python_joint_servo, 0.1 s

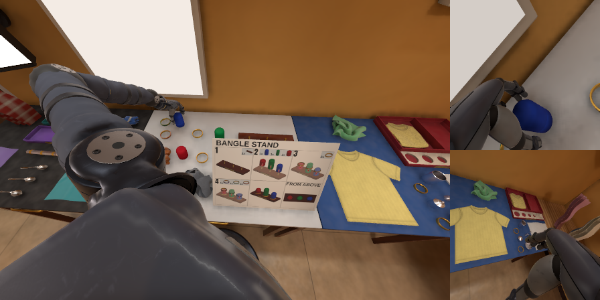R joints 64 65 -29 114 -111 99 -146, 503 -346 1182, 0 0 -100, 100 0 0, 96, tips 15 -12 123, 21 106 124, 4 106 125, -13 107 122, -28 104 102. L joints 71 95 -114 76 108 -13 -4, 370 701 836, 0 0 -100, -92 -40 0, 74, tips 15 -2 124, 23 -92 125, 7 -91 125, -10 -40 66, -22 -39 59. Torso joints 733. Base. Head 45 55. Camera 101 51 1434, 41 40 -82, 71 -71 0
right.servo_j([1.118, 1.127, -0.507, 1.987, -1.930, 1.733, -2.543])
right.gripper.move(0.096)
right.move_thumb(0.015, -0.012, 0.123)
right.move_index(0.021, 0.106, 0.124)
right.move_middle(0.004, 0.106, 0.125)
right.move_ring(-0.013, 0.107, 0.122)
right.move_little(-0.028, 0.104, 0.102)
left.servo_j([1.248, 1.652, -1.993, 1.323, 1.878, -0.219, -0.065])
left.gripper.move(0.074)
left.move_thumb(0.015, -0.002, 0.124)
left.move_index(0.023, -0.092, 0.125)
left.move_middle(0.007, -0.091, 0.125)
left.move_ring(-0.010, -0.040, 0.066)
left.move_little(-0.022, -0.039, 0.059)
torso.move(0.733)
base.move(0.000, 0.000, 0.000)
head.move(0.783, 0.960)

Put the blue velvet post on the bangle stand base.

right.servo_j([1.115, 1.128, -0.507, 1.988, -1.931, 1.730, -2.543])
left.servo_j([1.247, 1.650, -1.995, 1.321, 1.882, -0.217, -0.068])
left.gripper.move(0.072)
left.move_thumb(0.015, -0.003, 0.124)
left.move_index(0.023, -0.089, 0.125)
left.move_middle(0.007, -0.089, 0.125)
left.move_ring(-0.011, -0.041, 0.065)
left.move_little(-0.021, -0.039, 0.059)
head.move(0.781, 0.960)
